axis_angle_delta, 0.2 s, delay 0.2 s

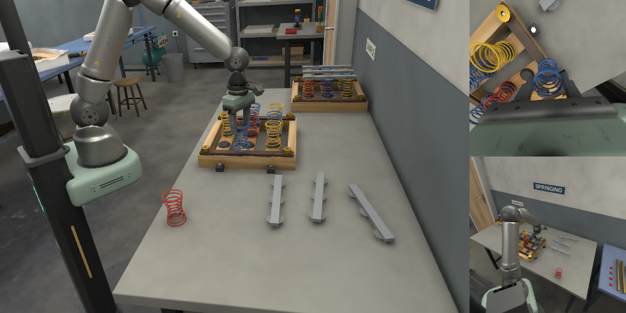R 421 -272 156, 0 0 -100, -98 -18 0, 57. Base. Camera -252 -1086 628, 54 69 -48, 76 -64 -6

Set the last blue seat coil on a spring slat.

position: 6.0 3.6 -0.7; rotation: 0.69 -0.26 0.68 0.6; gripper: 4.7
base: 0.0 0.0 0.0
